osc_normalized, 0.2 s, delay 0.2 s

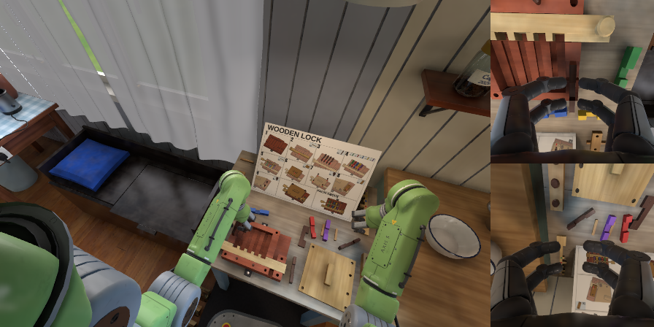R 488 -300 962, 17 -4 -98, 1 100 -4, 30, tips 18 -23 130, 18 23 131, -18 23 131, -18 -23 130. L 439 131 872, 0 0 -100, 13 99 0, 15, tips 18 16 131, 18 -16 131, -18 -16 131, -18 16 131. Base. Camera 107 18 1663, 61 15 -78, 24 -97 0

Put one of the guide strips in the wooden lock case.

[0.000, 0.000, 0.000, 0.000, 0.000, 0.000, 0.52, 0.000, 0.000, 0.000, 0.000, 0.000, 0.000, 0.000, 0.000, 0.000, 0.000, 0.000, 0.000, -0.003, 0.004, 0.002, 0.000, 0.000, 0.000, 0.81, 0.000, -0.022, 0.004, 0.000, 0.020, -0.001, 0.000, 0.020, -0.001, 0.000, -0.020, -0.001, 0.000, 0.000, 0.000]
